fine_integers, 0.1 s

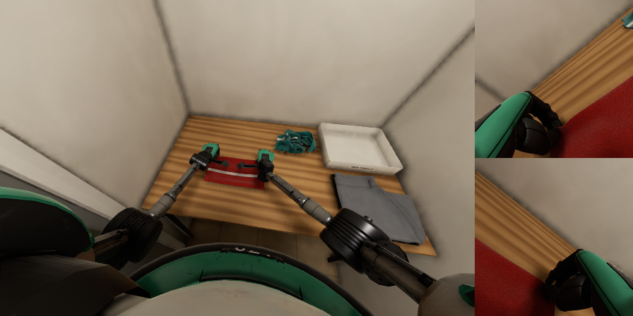R 603 -33 37, 31 0 -95, 95 -2 31, 0, tips 18 44 123, 22 58 126, 4 52 125, -13 48 122, -28 51 109. L 607 204 34, 30 1 -95, -95 2 -30, 0, tips 13 -44 122, 21 -56 126, 4 -55 125, -13 -49 121, -28 -51 109. Base. Head 9 52. Camera 104 11 710, 60 9 -80, 15 -99 0
60277,-3342,3732,20755,20319,3239,0,1843,4390,12283,2232,5780,12630,381,5235,12450,-1297,4844,12180,-2801,5054,10931,60732,20421,3365,-20324,20781,-3019,0,1345,-4366,12211,2127,-5649,12571,436,-5509,12515,-1252,-4886,12138,-2796,-5137,10929,0,0,0,1502,9022

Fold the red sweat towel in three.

60309,-3304,3578,20761,20308,3258,0,2099,7780,10199,1889,3275,11403,499,4319,11979,-1296,4879,12180,-2793,5094,10932,60756,20434,3200,-20322,20767,-3020,0,1986,-7684,10205,1945,-3283,11435,491,-4298,11897,-1251,-4923,12138,-2789,-5133,10929,-11,-4,-1,1502,9017
